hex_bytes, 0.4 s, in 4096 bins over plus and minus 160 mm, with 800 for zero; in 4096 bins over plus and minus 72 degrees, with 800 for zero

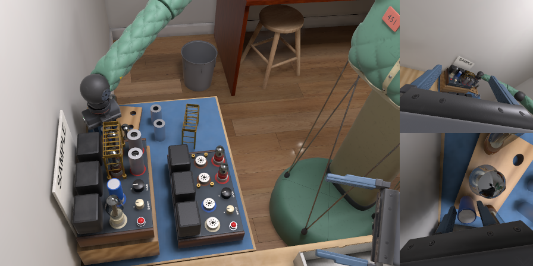R -271 1000 787, 0 100 0, 84 0 55, 49. L 231 543 271, -96 12 26, 20 -41 89, 110. Base. Camera 1061, 3 78 62, 100 -4 0

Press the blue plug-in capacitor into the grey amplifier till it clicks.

7FA7FF8658008008008F18008037FD800800800000800800800
